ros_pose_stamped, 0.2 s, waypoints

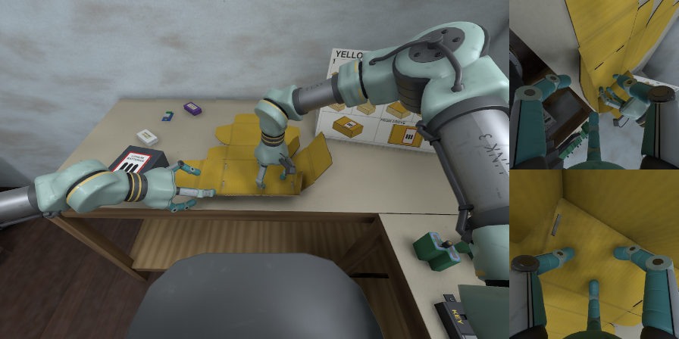R 521 -44 14, 0 0 -100, 1 100 0, 65, tips 0 -41 144, 36 20 143, -35 20 143. L 432 150 69, 46 -60 -65, 89 27 38, 78, tips 0 47 147, 41 -23 146, -40 -24 146. Base. Head 0 48. Camera 98 2 517, 67 0 -74, 0 -100 0
right_pose: {position: {x: 0.5213, y: -0.0437, z: 0.0143}, orientation: {x: 0.006, y: 1.000, z: 0.001, w: 0.002}}
right_gripper: {position: 0.0651}
right_thumb: {thumb_x: 0.0000, thumb_y: -0.0408, thumb_z: 0.1436}
right_index: {index_x: 0.0356, index_y: 0.0199, index_z: 0.1432}
right_middle: {middle_x: -0.0350, middle_y: 0.0197, middle_z: 0.1434}
left_pose: {position: {x: 0.4320, y: 0.1495, z: 0.0686}, orientation: {x: 0.599, y: 0.683, z: -0.082, w: 0.409}}
left_gripper: {position: 0.0776}
left_thumb: {thumb_x: 0.0000, thumb_y: 0.0466, thumb_z: 0.1469}
left_index: {index_x: 0.0408, index_y: -0.0235, index_z: 0.1464}
left_middle: {middle_x: -0.0403, middle_y: -0.0237, middle_z: 0.1465}
base: {forward: 0.0000, left: 0.0000, turn_left: 0.000}
head: {pan: 0.001, tilt: 0.839}

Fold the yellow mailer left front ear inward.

right_pose: {position: {x: 0.5177, y: -0.0467, z: -0.0021}, orientation: {x: 0.006, y: 1.000, z: -0.002, w: 0.000}}
right_gripper: {position: 0.0687}
right_thumb: {thumb_x: 0.0000, thumb_y: -0.0411, thumb_z: 0.1439}
right_index: {index_x: 0.0339, index_y: 0.0235, index_z: 0.1452}
right_middle: {middle_x: -0.0378, middle_y: 0.0236, middle_z: 0.1443}
left_pose: {position: {x: 0.4551, y: 0.1299, z: 0.0771}, orientation: {x: 0.623, y: 0.662, z: -0.097, w: 0.406}}
left_gripper: {position: 0.0775}
left_index: {index_x: 0.0409, index_y: -0.0234, index_z: 0.1463}
left_middle: {middle_x: -0.0405, middle_y: -0.0237, middle_z: 0.1464}
base: {forward: -0.0001, left: 0.0001, turn_left: 0.000}
head: {pan: -0.001, tilt: 0.838}
